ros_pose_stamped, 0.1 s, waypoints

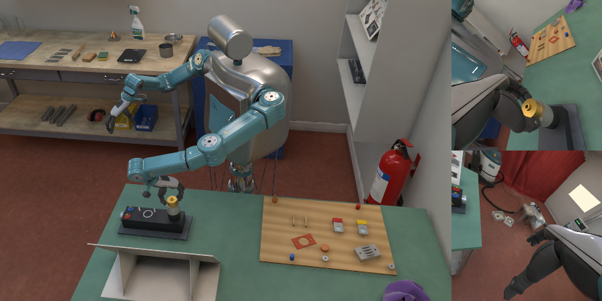R 472 -315 249, 0 0 -100, 100 0 0, 96, tips 15 -12 123, 21 106 124, 4 106 125. L 476 174 178, 0 1 -100, 99 -11 0, 43, tips 15 -18 124, 23 -76 126, 7 -76 125. Base. Camera 866 1157 1283, -43 -64 -64, -83 56 -1
right_pose: {position: {x: 0.4717, y: -0.3148, z: 0.2492}, orientation: {x: 0.707, y: 0.707, z: 0.000, w: 0.000}}
right_gripper: {position: 0.0960}
right_thumb: {thumb_x: 0.0150, thumb_y: -0.0120, thumb_z: 0.1231}
right_index: {index_x: 0.0212, index_y: 0.1056, index_z: 0.1243}
right_middle: {middle_x: 0.0040, middle_y: 0.1063, middle_z: 0.1253}
left_pose: {position: {x: 0.4762, y: 0.1736, z: 0.1784}, orientation: {x: -0.746, y: -0.666, z: -0.001, w: 0.003}}
left_gripper: {position: 0.0432}
left_thumb: {thumb_x: 0.0152, thumb_y: -0.0178, thumb_z: 0.1243}
left_index: {index_x: 0.0235, index_y: -0.0760, index_z: 0.1256}
left_middle: {middle_x: 0.0066, middle_y: -0.0761, middle_z: 0.1253}
base: {forward: 0.0000, left: 0.0000, turn_left: 0.000}

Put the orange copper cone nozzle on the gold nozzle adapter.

left_pose: {position: {x: 0.4741, y: 0.1745, z: 0.2043}, orientation: {x: -0.747, y: -0.665, z: -0.001, w: 0.003}}
left_gripper: {position: 0.0439}
left_thumb: {thumb_x: 0.0151, thumb_y: -0.0176, thumb_z: 0.1247}
left_middle: {middle_x: 0.0066, middle_y: -0.0759, middle_z: 0.1252}
base: {forward: -0.0001, left: 0.0001, turn_left: 0.001}
